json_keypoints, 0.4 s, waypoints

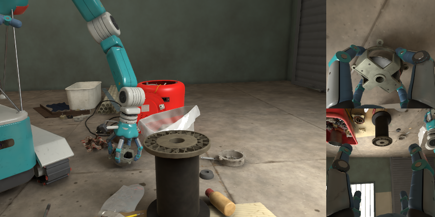R 432 -10 421, 49 68 -54, -32 72 61, 126, tips 0 -73 123, 72 0 123, 0 73 123, -72 0 123. L 287 383 40, -17 -12 -98, -84 -49 21, 78, tips 0 44 122, 46 0 123, 0 -47 122, -45 0 122. Camera 989 -177 413, -65 72 -23, 75 66 -3
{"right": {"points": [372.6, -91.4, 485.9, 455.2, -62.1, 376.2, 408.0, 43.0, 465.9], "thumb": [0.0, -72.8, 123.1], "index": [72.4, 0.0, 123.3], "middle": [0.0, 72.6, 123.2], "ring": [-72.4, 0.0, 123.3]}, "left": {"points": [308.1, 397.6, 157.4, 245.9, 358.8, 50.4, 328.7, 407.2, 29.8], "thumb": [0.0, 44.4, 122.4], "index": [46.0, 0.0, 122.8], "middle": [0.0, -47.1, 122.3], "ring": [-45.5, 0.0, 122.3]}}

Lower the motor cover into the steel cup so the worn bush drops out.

{"right": {"points": [372.5, -91.4, 486.0, 455.2, -62.2, 376.2, 408.0, 43.0, 465.9], "thumb": [0.0, -72.5, 123.2], "index": [72.3, 0.0, 123.3], "middle": [0.0, 72.9, 123.1], "ring": [-72.3, 0.0, 123.3]}, "left": {"points": [299.3, 394.2, 159.4, 241.2, 358.3, 52.2, 311.3, 399.4, 33.0], "thumb": [0.0, 6.9, 108.3], "index": [-7.1, 1.0, 97.7], "middle": [0.0, 6.4, 98.2], "ring": [7.5, 0.0, 97.2]}}
